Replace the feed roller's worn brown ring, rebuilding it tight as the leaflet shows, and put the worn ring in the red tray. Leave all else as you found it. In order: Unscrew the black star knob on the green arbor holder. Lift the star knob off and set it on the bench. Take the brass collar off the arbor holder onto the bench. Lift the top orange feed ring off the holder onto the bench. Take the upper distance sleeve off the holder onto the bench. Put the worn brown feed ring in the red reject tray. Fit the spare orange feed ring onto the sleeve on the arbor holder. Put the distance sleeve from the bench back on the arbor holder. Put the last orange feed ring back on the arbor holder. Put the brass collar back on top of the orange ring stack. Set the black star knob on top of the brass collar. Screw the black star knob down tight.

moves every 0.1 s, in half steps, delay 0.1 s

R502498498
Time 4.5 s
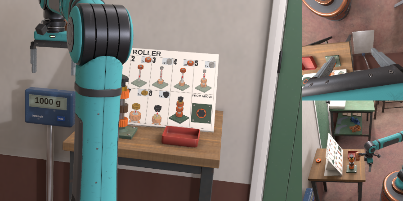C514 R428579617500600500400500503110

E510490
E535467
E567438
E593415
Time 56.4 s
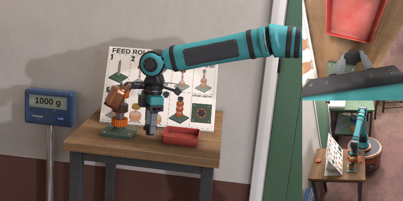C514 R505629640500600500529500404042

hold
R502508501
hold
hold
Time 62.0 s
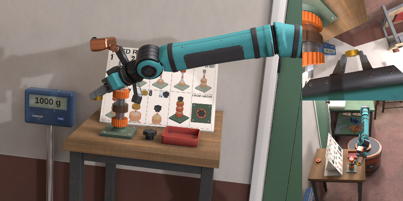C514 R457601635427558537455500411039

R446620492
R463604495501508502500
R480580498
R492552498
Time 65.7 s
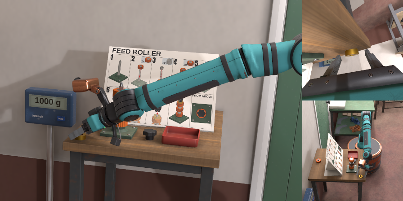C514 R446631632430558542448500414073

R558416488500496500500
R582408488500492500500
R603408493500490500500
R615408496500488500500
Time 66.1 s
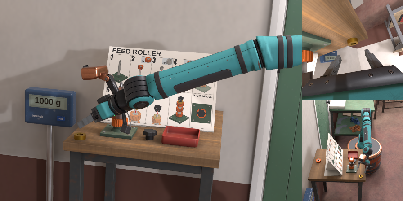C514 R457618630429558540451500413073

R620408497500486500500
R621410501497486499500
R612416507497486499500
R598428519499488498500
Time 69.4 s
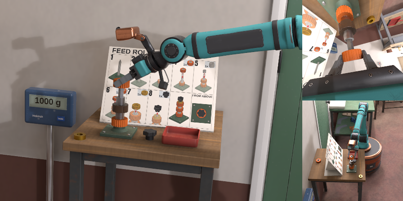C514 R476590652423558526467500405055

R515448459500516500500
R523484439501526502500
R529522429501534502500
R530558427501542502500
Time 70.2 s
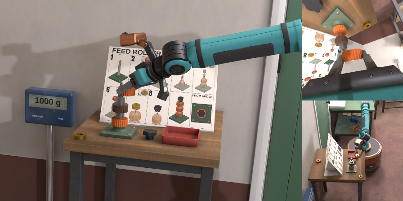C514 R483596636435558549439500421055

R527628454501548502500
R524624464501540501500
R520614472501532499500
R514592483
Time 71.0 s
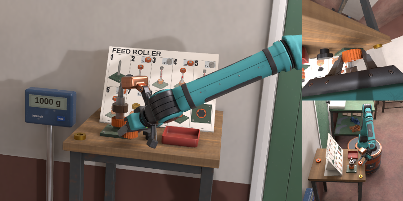C514 R487627627453558567418500443055

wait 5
R503496502
hold
hold
R502504501
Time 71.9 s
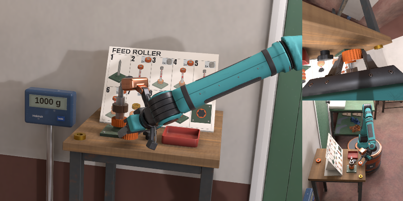C514 R487627627454558567418500443055

R501514503
R501524503500498500500
R501530506
R502526504
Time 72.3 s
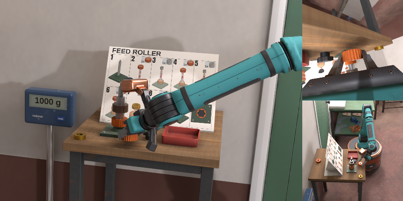C514 R487629627454558567418500443055

R503520502
hold
hold
hold
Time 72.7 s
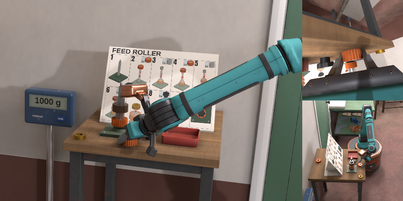C514 R487633628453558567418500443055

R502496501500500500500
hold
hold
hold
R503498500500500500515
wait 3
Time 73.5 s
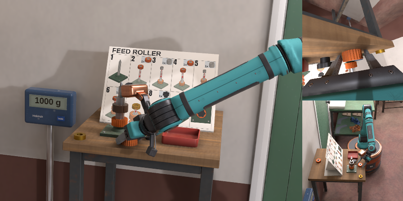C514 R487633628453558567418500443070

R502496501
R505486496
R509472491
R514450488500498500500
R518432488500494500500
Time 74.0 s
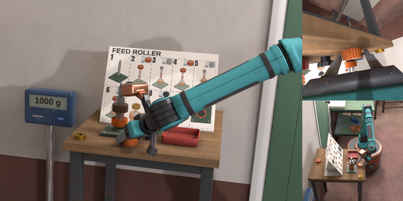C514 R487631627453558567418500443070

R517424504500486500500
R510426524500474500500
R504430545499464502500
R498432557499458502500
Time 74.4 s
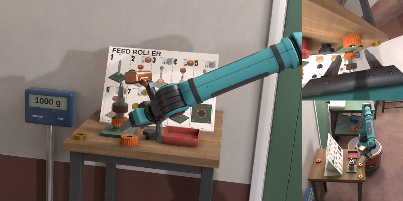C514 R489620629447558561425500434070

R494432564499454502500
R492432565500452500500
R493434563500454500500
R492440557501458502500
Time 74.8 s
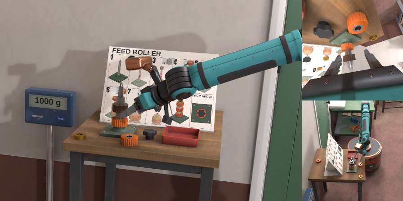C514 R488611637435559548440500420070

R492446555500462503500
R485454552501464502500
R474466553501468502500
R461486548501474502500
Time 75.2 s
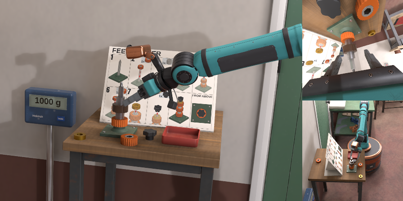C514 R486604646426559532460500408070

R449508542501482502500
R450520531
R458522520
R474516511
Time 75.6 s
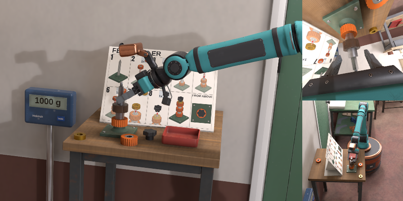C514 R479605652424559527467500406070

R489506504
hold
hold
hold
hold
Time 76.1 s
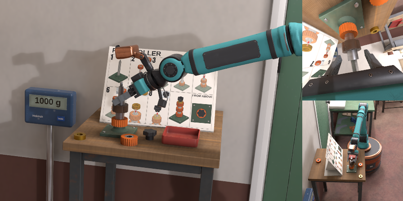C514 R476607653423559527467500406070

hold
R502498499
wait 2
R502498499500500500460
R502496499500500500460
R502496499500500500460
R502496499500500500462
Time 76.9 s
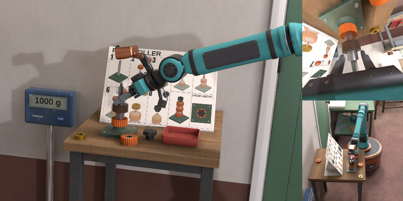C514 R476607652424559527467500406030

hold
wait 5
R502490499
R502472499
R502452499
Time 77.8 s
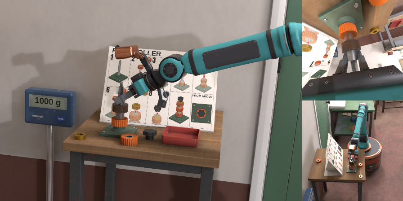C514 R476607652424559527467500406029

R504430499
R503416501
R503408501
R502408499
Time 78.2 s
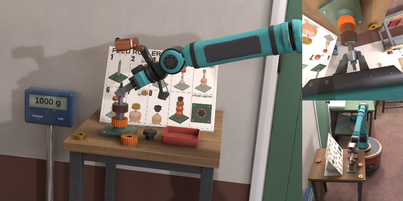C514 R476599652424559527467500406029

R500410494501500502500
R493426479
R479458459
R467500435
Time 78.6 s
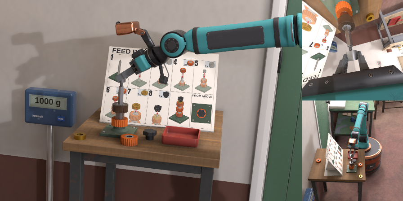C514 R476586652424559527467500406029

R457548420
R455584414
R459610419
R462624427
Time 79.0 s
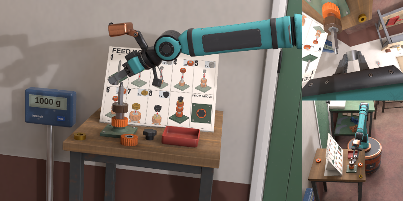C514 R469591640423558527467501406029

R466632433498498501500
R471634442
R477632453
R484618465
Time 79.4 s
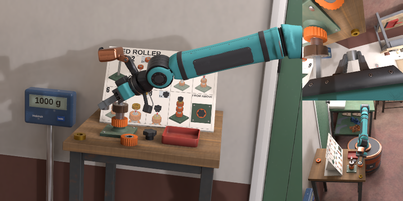C514 R464609631423558527467500406029

R493590479
R498562488
hold
hold
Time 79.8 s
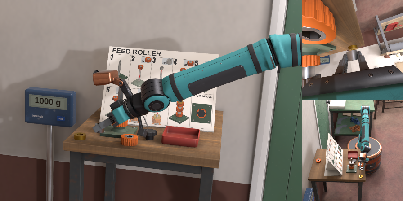C514 R462625626423558526468500405029

hold
hold
R502498499
hold
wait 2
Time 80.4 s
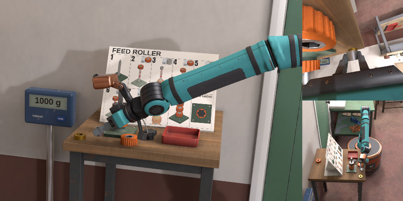C514 R462627626423558526468500405029

R503512501
R503526501
R503534501
R503530501
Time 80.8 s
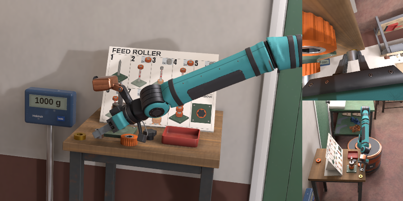C514 R462631626423558526468500405029

R504518501
R504508501
hold
hold
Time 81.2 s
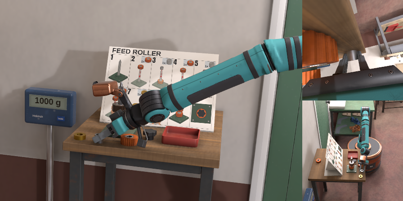C514 R462633626423558526468500405029

hold
R503498501499500498540
R503498501499500498540
R503498501500500500529
hold
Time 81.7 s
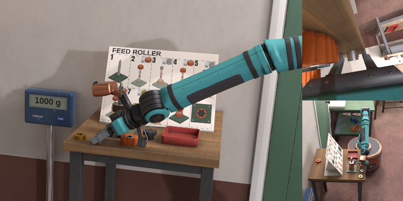C514 R462633626423559526468500405065

R504494499
R508482497
R515466495
R530444496
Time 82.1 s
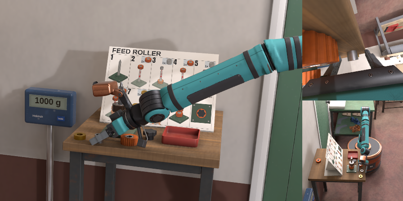C514 R462633626423559526468500405072

R547430497
R573428505
R596430516
R610436537
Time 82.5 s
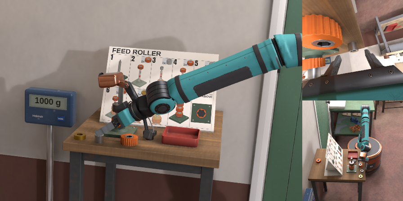C514 R468624626423558526468500405072

R608436556
R585434581
R554436598
R518448604
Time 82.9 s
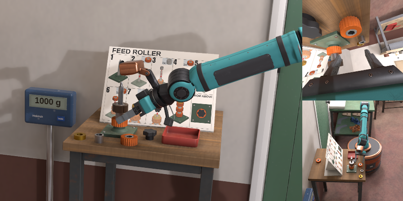C514 R483615633423558526468500405072

R487468597
R463494578
R450514557
R453524537
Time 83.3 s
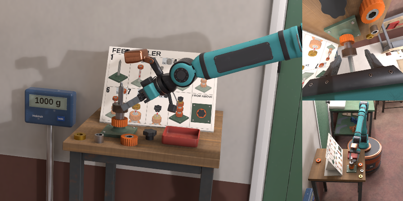C514 R484609647423559526468500405072

R463522521
R479514512
R489506506
hold
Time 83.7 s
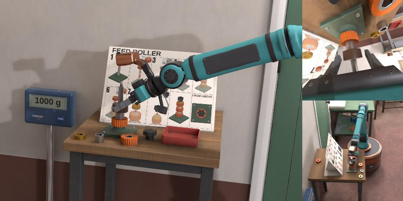C514 R477613652423559526468500405072

hold
hold
R502498499501500502460
R502498499501500502460
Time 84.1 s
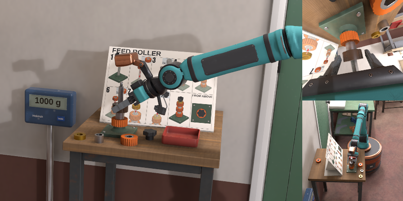C514 R476613653423559526468500405072

R502496499500500500460
R502496499500500500490
R502496499500500500490
R502496499500500500490
R502494499
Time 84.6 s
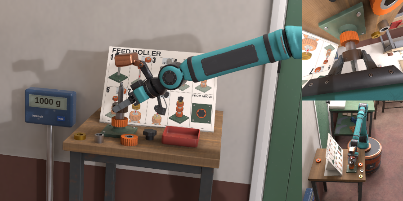C514 R476613652423558526468500405055

R502480499
R502462499
R502438499
R503424501
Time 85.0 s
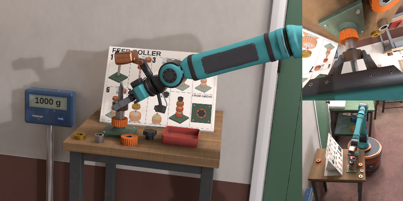C514 R476611652423559526468500405055

R503414501
R503410501
R502408499
R504408499
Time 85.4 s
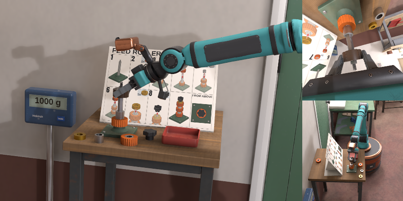C514 R476598652423559526468500405055

R508408499501500502500
R516416497
R538440493501498502500
R565472486
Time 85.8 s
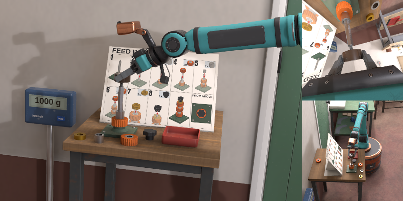C514 R478584652423558526468500405055

R595510481500494500500
R616536476500492500500
R629558475500492500500
R632570473499492498500
